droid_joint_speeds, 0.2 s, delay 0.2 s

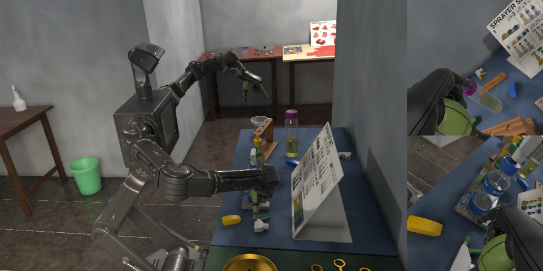R joints 86 54 -101 85 127 -67 -68, 449 -228 880, -17 -1 -99, 0 100 -1, 68, tips 15 -10 123, 15 102 124, 6 43 74, -10 40 66, -22 40 59. L joints 121 76 -97 120 85 -71 35, 451 291 1118, 10 -3 -99, -97 21 -10, 64, tips 15 7 125, 15 -100 125, 6 -44 74, -10 -40 66, -22 -39 59. Torso joints 405. Base. Camera 507 -1240 1642, -19 89 -41, 98 16 -11

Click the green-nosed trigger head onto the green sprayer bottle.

[0.08, 0.62, -0.26, 1.03, -1.09, 1.14, 0.27, 0.30, 0.000, 0.000, 0.000, 0.000, 0.000, 0.000, 0.000, 0.000, 0.000, 0.000, 0.000, 0.000, 0.000, 0.000, 0.000, 0.03, -0.03, 0.02, -0.04, 0.04, -0.04, -0.02, 0.34, 0.000, 0.000, 0.000, 0.000, 0.000, 0.000, 0.000, 0.000, 0.000, 0.000, 0.000, 0.000, 0.000, 0.000, 0.000, -0.019, 0.000, 0.000, 0.00]
